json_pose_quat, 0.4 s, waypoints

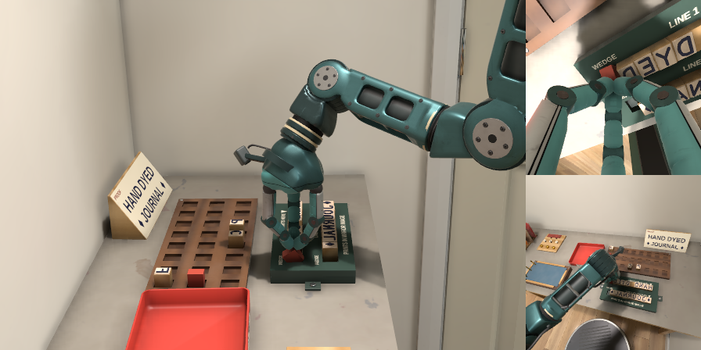R 311 -260 61, 0 -1 -100, -99 -12 0, 0, tips 0 -8 153, 7 4 153, -7 4 153. Camera 713 736 601, -31 -87 -37, -94 35 -3
{"arm": {"position": [0.311, -0.260, 0.061], "rotation": [0.002, 0.747, -0.665, 0.003], "gripper": 0.000, "thumb": [0.000, -0.008, 0.153], "index": [0.007, 0.004, 0.153], "middle": [-0.007, 0.004, 0.153]}}

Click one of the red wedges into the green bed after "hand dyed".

{"arm": {"position": [0.311, -0.258, 0.045], "rotation": [0.001, 0.747, -0.665, 0.001], "thumb": [0.000, -0.003, 0.151], "index": [0.001, 0.001, 0.150], "middle": [0.000, 0.000, 0.150]}}
